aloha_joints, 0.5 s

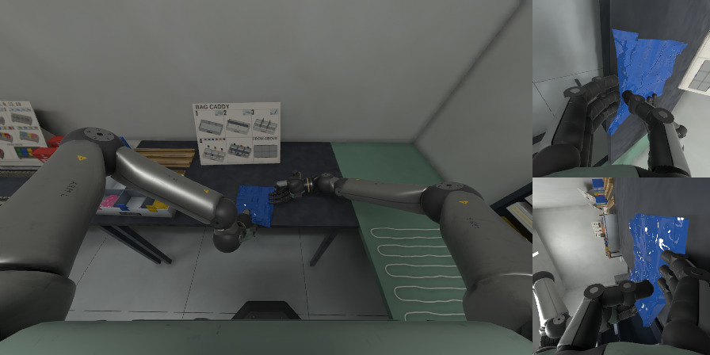R joints 67 35 -111 71 11 48 -115, 584 -13 833, 1 98 -21, 0 -21 -98, 19, tips 0 27 111, 23 64 147, 0 64 147, -23 64 147. L joints 88 22 -127 125 -51 -59 -2, 460 67 791, 60 -14 -79, 80 -2 61, 0, tips 0 10 145, 23 -12 147, 0 -8 146, -23 -10 147. Torso joints 707. Base. Head 0 49. Camera 133 -1 1431, 66 0 -75, 0 -100 0
[1.543, 0.383, -2.208, 2.177, -0.898, -1.031, -0.029, 0.00, 0.000, 0.010, 0.145, 0.023, -0.012, 0.147, 0.000, -0.008, 0.146, -0.023, -0.010, 0.147, 1.170, 0.608, -1.935, 1.231, 0.194, 0.837, -2.013, 0.15, 0.000, 0.027, 0.111, 0.023, 0.064, 0.147, 0.000, 0.064, 0.147, -0.023, 0.064, 0.147, 0.707, 0.000, 0.000, 0.000, 0.000, 0.852]

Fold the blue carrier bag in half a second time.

[1.664, 0.452, -2.076, 2.115, -0.973, -0.565, -0.079, 0.00, 0.000, 0.008, 0.144, 0.023, -0.011, 0.146, 0.000, -0.003, 0.144, -0.023, -0.010, 0.147, 1.168, 0.609, -1.935, 1.231, 0.194, 0.838, -2.013, 0.16, 0.000, 0.027, 0.111, 0.023, 0.066, 0.147, 0.000, 0.065, 0.146, -0.023, 0.066, 0.147, 0.706, 0.000, 0.000, 0.000, 0.001, 0.852]
